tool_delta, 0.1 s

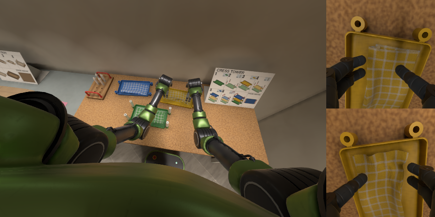R 221 779 531, 0 100 -1, -27 -1 -96, 64, tips 0 -30 145, 12 51 147, -12 51 146. L 29 778 557, 0 100 -1, 18 1 98, 47, tips 0 33 146, 12 -32 146, -12 -32 146. Base. Camera 845, 0 89 46, 100 0 0

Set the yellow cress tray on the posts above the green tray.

R501496494502500499501t500500500i500500500m500500500 L502495495499500501500t500501500i500500500m500500500 B500500500
